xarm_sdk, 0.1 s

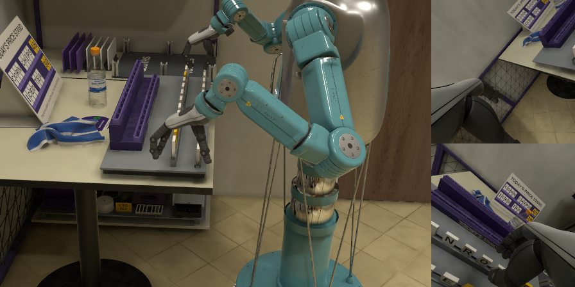R 429 -173 965, 2 -1 -100, 100 4 2, 32, tips 15 23 124, 24 70 125, 6 70 125. L 305 464 974, 0 0 -100, -100 0 0, 96, tips 15 12 123, 21 -106 124, 4 -106 125. Base. Camera 1 1589 1599, 18 -87 -45, -97 -22 4
right.set_servo_cartesian([428.8, -172.6, 965.0, 178.7, 0.4, 92.1])
right.set_gripper_position(282)
right.move_thumb(15.2, 23.3, 124.3)
right.move_index(23.6, 70.4, 125.2)
right.move_middle(6.0, 69.9, 125.4)
left.set_servo_cartesian([304.5, 464.5, 974.2, 180.0, 0.0, -90.0])
left.set_gripper_position(850)
left.move_thumb(15.2, 11.9, 123.1)
left.move_index(21.2, -105.6, 124.3)
left.move_middle(4.1, -106.2, 125.3)
base.move(0.0, 0.0, 0.0)

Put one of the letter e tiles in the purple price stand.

right.set_servo_cartesian([427.2, -154.2, 950.2, 176.9, 0.7, 95.6])
right.move_thumb(15.2, 23.6, 124.3)
right.move_index(23.6, 69.9, 125.7)
right.move_middle(6.0, 70.1, 125.4)
left.set_servo_cartesian([304.5, 464.4, 974.1, 180.0, 0.0, -90.0])
